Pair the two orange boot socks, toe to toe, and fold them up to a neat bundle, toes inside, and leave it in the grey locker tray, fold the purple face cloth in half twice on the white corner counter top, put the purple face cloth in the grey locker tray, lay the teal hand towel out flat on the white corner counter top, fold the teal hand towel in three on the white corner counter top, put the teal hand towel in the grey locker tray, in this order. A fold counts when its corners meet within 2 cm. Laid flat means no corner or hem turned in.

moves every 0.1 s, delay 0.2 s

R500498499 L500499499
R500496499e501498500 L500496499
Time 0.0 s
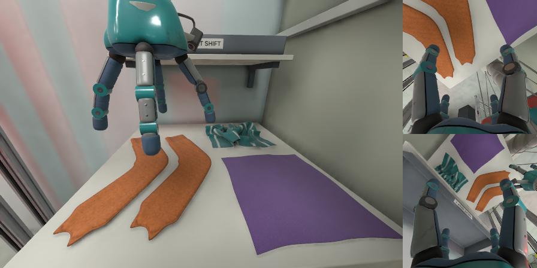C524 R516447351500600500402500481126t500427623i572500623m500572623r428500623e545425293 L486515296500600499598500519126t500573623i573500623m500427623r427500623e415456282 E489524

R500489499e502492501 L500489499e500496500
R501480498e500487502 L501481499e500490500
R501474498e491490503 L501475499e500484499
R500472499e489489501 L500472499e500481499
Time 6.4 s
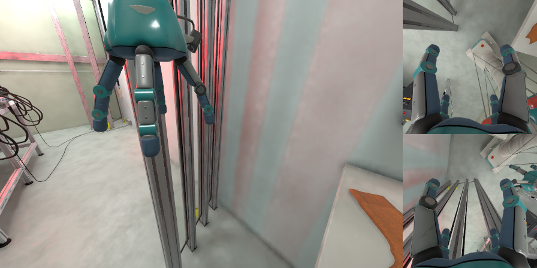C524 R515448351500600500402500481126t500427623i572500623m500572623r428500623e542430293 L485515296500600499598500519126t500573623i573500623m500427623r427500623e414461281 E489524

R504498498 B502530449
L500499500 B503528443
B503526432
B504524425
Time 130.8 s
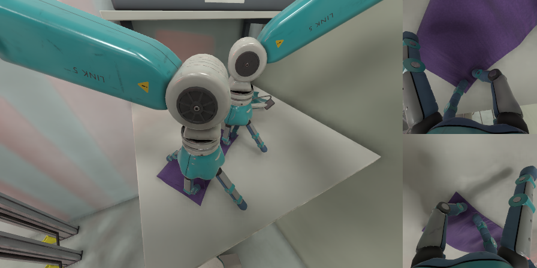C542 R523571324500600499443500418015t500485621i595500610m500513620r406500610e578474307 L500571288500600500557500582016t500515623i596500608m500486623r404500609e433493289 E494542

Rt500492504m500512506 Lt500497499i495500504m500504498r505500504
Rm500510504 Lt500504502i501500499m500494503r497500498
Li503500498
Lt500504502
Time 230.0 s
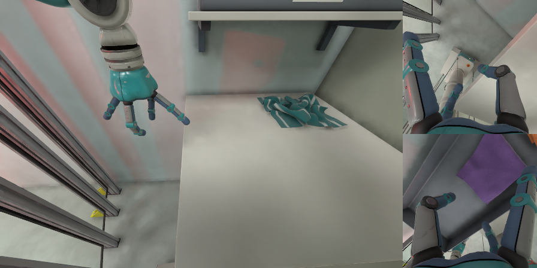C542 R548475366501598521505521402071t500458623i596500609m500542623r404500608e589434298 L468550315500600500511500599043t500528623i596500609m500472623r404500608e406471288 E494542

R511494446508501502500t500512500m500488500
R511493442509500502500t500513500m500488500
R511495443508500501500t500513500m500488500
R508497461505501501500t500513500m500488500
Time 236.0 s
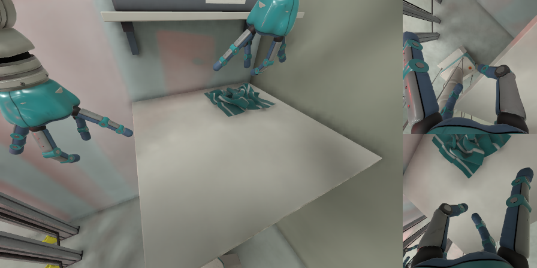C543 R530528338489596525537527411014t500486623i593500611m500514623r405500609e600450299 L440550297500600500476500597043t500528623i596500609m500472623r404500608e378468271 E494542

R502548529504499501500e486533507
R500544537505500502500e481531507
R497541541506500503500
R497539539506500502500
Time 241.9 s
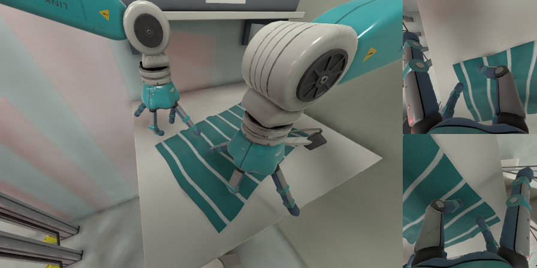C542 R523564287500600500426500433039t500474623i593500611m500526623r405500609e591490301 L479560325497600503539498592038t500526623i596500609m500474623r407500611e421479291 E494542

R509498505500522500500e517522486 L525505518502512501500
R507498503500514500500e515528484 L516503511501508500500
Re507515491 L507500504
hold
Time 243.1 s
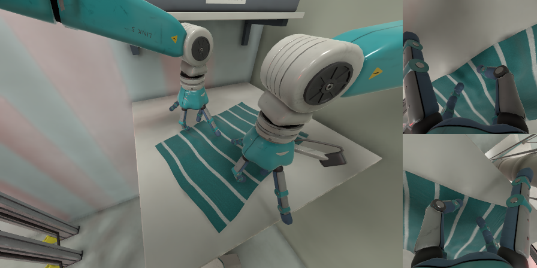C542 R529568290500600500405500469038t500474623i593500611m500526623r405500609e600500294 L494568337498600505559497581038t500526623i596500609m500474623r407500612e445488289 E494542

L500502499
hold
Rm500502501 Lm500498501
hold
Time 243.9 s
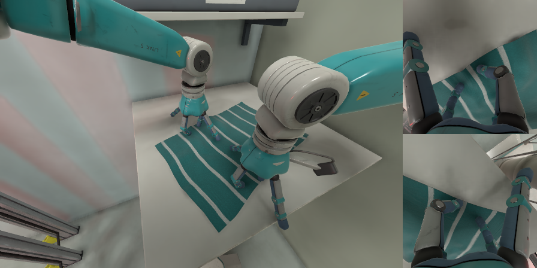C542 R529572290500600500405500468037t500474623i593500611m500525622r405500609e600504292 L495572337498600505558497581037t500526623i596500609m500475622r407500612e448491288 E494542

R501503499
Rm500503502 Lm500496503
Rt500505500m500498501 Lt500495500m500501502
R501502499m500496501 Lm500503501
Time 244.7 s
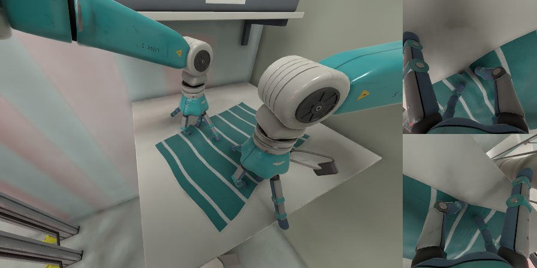C542 R529571290500600500405500468029t500479623i593500611m500521623r405500609e600505292 L495572337498600505558498581028t500521623i596500609m500479622r407500612e448491288 E494542

Rt500504500m500496500 Lt500495500m500503501
Rt500504501m500496501 Lt500495500m500503501
Rt500504501 Lt500495500m500503501
Rt500504500m500496500 Lt500496500m500503501
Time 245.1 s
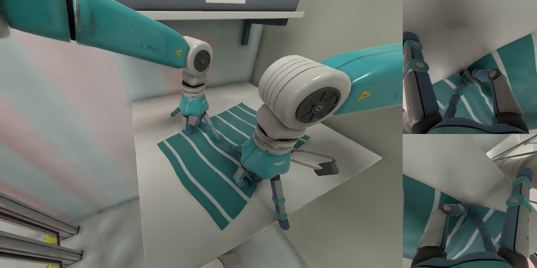C542 R529571290500600500405500468017t500486623i593500611m500516622r405500609e600505291 L495572337498600505558497581017t500514623i596500609m500484622r407500612e448491288 E494542

Rt500505500m500495500 Lt500496500m500503501
Rt500505500m500495500 Lt500496500m500503501
Rt500504500m500496500 Lt500496501m500503501
Rt500504500m500495500 Lt500496501m500503501
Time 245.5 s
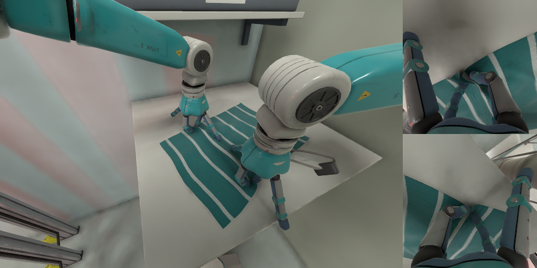C542 R529571290500600500405500468007t500492623i593500611m500512623r405500609e600505291 L495572337498600505558497581006t500508623i596500609m500489622r407500612e448491288 E494542

Rt500505500m500495500 Lt500495500m500504500
Rt500505500m500499500 Lt500494497m500509496r497500497
Rt500507496i503500498m500490495r499500499 Lt500483488i497500503m500524484r499500499
Rt500518488i501500500m500474483r502500501 Lt500475480i495500504m500535471r502500501
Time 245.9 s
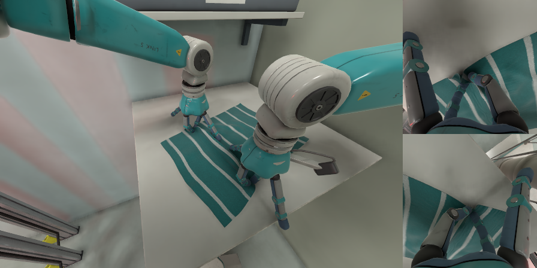C542 R529571290500600500405500468001t500495624i593500611m500509624r405500609e600505292 L495572337498600505558497581001t500505624i596500609m500490624r407500612e448491288 E494542

Rt500526479i498500502m500463469r504500503 Lt500473477i495500504m500537467r504500503
Rt500528477i494500505m500462466r506500505 Lt500474478i495500504m500536468r504500503
Ri493500505m500462466r505500504 Li495500504r502500502
Ri494500504r503500502 Li494500504r501500501
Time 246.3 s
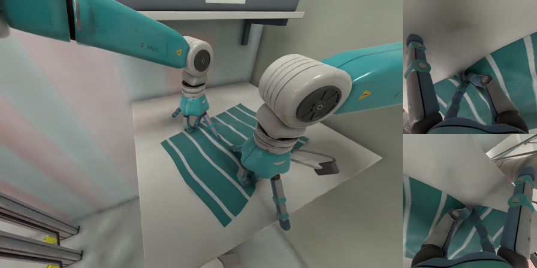C542 R529571290500600500405500468000t500496624i594500611m500509624r408500613e601505292 L495572337498600505558497581000t500503623i592500613m500491623r412500615e448491288 E494542

Ri496500503r503500502 Li494500504
Ri494500504
Rr503500502 Li495500503
Ri498500501 Lr501500501
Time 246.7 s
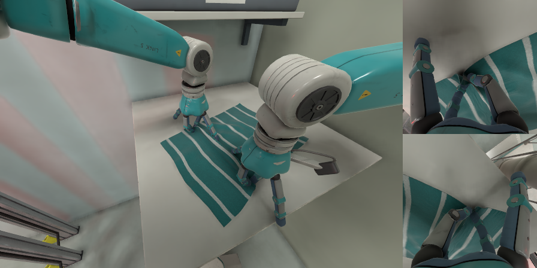C542 R529571290500600500405500468000t500496624i587500616m500509624r414500617e601505291 L495572337498600505558497581000t500503622i585500617m500492622r414500617e448491288 E494542

Ri499500500
Ri499500500 Li498500501
Ri497500501 Li498500501
Ri496500502
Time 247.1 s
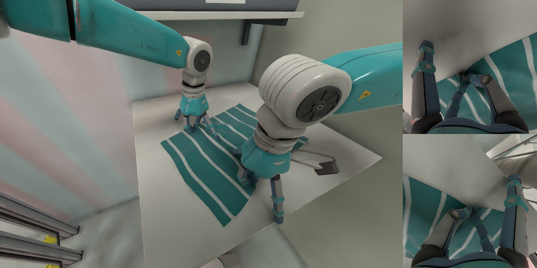C542 R529571290500600500405500468000t500496624i582500619m500509624r417500618e601505292 L495572337498600505558497581000t500503622i581500620m500492622r415500618e448491288 E494542

Ri495500502 Li498500501
hold
Ri497500501
hold
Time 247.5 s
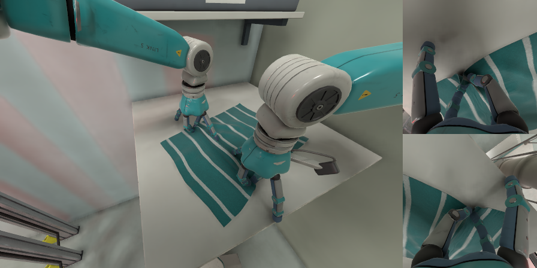C542 R529571290500600500405500468000t500496624i578500621m500509624r417500619e601505292 L495572337498600505558497581000t500503622i579500621m500492622r415500618e448491288 E494542

Li499500500
hold
Li499500500
Li498500501
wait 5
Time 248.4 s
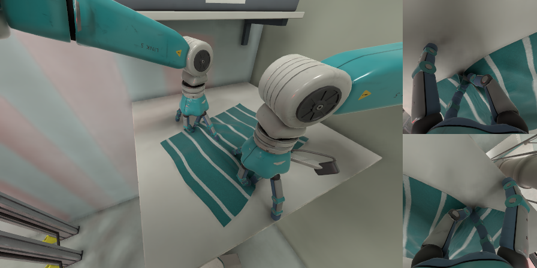C542 R529571290500600500405500468000t500496624i575500622m500509624r417500619e601505291 L495572337498600505558497581000t500503622i575500622m500492622r415500618e448491288 E494542

hold
hold
hold
hold
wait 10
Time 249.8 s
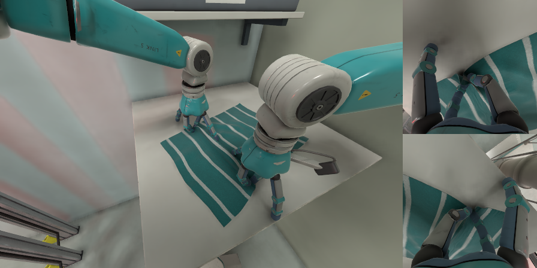C542 R529571290500600500405500468000t500496624i575500622m500509624r417500619e601505291 L495572337498600505558497581000t500503622i575500622m500492622r415500618e448491288 E494542

hold
hold
hold
hold
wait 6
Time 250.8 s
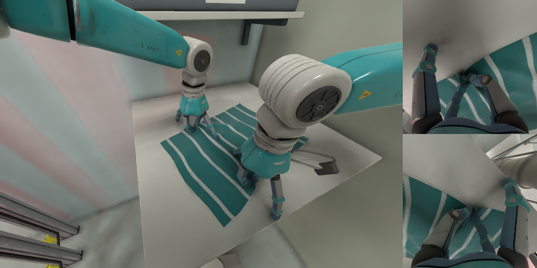C542 R529571290500600500405500468000t500496624i575500622m500509624r417500619e601505292 L495572337498600505558497581000t500503622i575500622m500492622r415500618e448491288 E494542

hold
hold
hold
hold
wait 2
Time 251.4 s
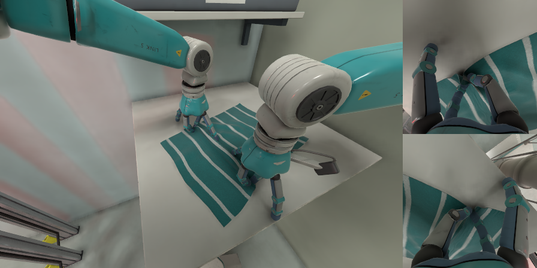C542 R529571290500600500405500468000t500496624i575500622m500509624r417500619e601505292 L495572337498600505558497581000t500503622i575500622m500492622r415500618e448491288 E494542

hold
hold
hold
hold
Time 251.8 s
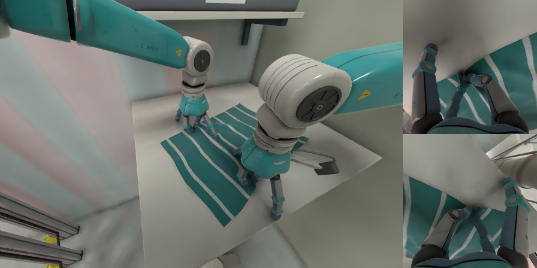C542 R529571290500600500405500468000t500496624i575500622m500509624r417500619e601505292 L495572337498600505558497581000t500503622i575500622m500492622r415500618e448491288 E494542

hold
hold
hold
hold
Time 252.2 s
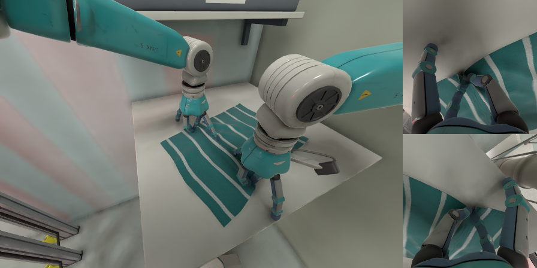C542 R529571290500600500405500468000t500496624i575500622m500509624r417500619e601505292 L495572337498600505558497581000t500503622i575500622m500492622r415500618e448491288 E494542

hold
hold
hold
hold
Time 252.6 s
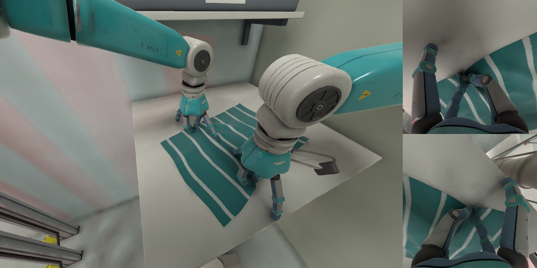C542 R529571290500600500405500468000t500496624i575500622m500509624r417500619e601505292 L495572337498600505558497581000t500503622i575500622m500492622r415500618e448491288 E494542

hold
hold
hold
hold
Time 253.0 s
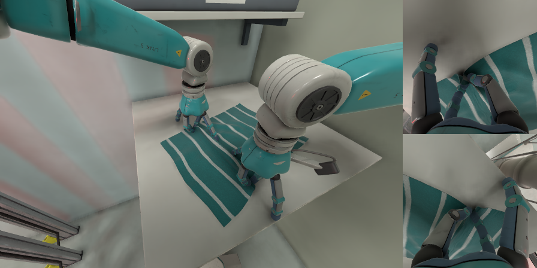C542 R529571290500600500405500468000t500496624i575500622m500509624r417500619e601505292 L495572337498600505558497581000t500503623i575500622m500492622r415500618e448491288 E494542

hold
hold
hold
hold
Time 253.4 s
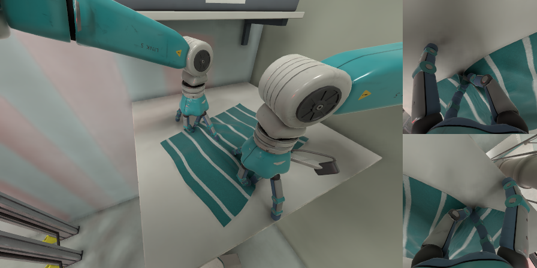C542 R529571290500600500405500468000t500496624i575500622m500509624r417500619e601505291 L495572337498600505558497581000t500503622i575500622m500492622r415500618e448491288 E494542

hold
hold
hold
hold
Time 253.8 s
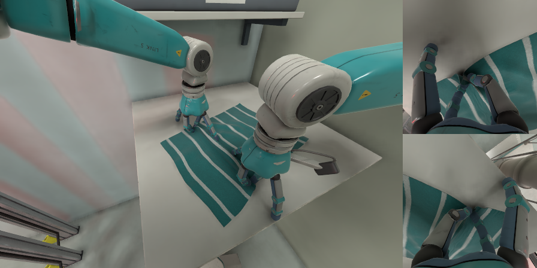C542 R529571290500600500405500468000t500496624i575500622m500509624r417500619e601505291 L495572337498600505558497581000t500503622i575500622m500492622r415500618e448491288 E494542

hold
hold
R501500499 L499501499
R501492497500499500500 L497492495498498500500
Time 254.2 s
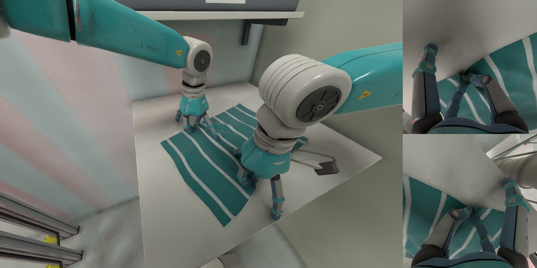C542 R529571290500600500405500468000t500496624i575500622m500509624r417500619e601505291 L495572337498600505558497581000t500503623i575500622m500492622r415500618e448491288 E494542

R501482495500497500500 L496482490497497499500
R500475495500496500500 L495475489497496498500
R500475495500497500500 L496475489498497499500
R500485496 L498484492498498500500
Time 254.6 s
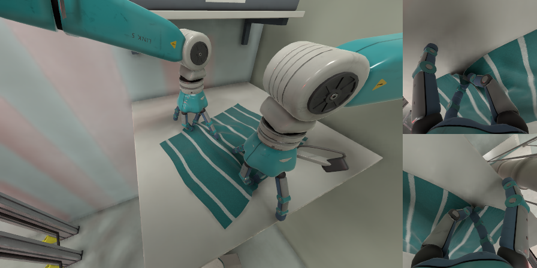C542 R529566288500600500406500466000t500496624i575500622m500509624r417500619e601503292 L494568334499600502556499583000t500503623i575500622m500492622r415500618e444489289 E494542

R501494498500499499500 L500493496499499500500
L500498499
R500499499500500500500
hold
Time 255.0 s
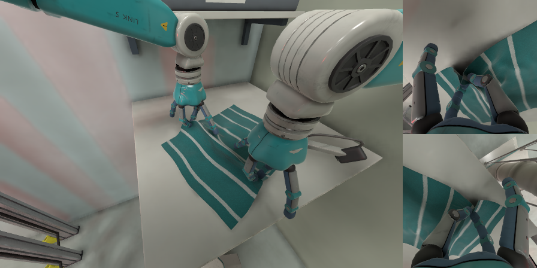C542 R529561287500600500407500463000t500496624i575500622m500509624r417500619e601500293 L493563332500600500554500584000t500503623i575500622m500492622r415500618e439484291 E494542

hold
hold
hold
hold
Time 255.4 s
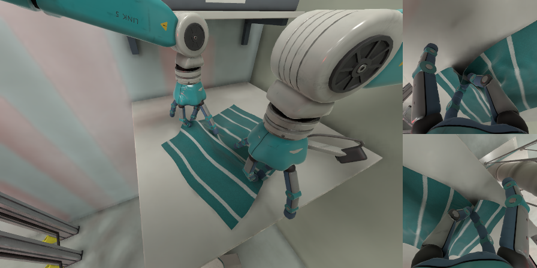C542 R529562287500600500407500463000t500496624i575500622m500509624r417500619e601500293 L493563332500600500554500584000t500503623i575500622m500492622r415500618e439484291 E494542

hold
L500499499
hold
hold
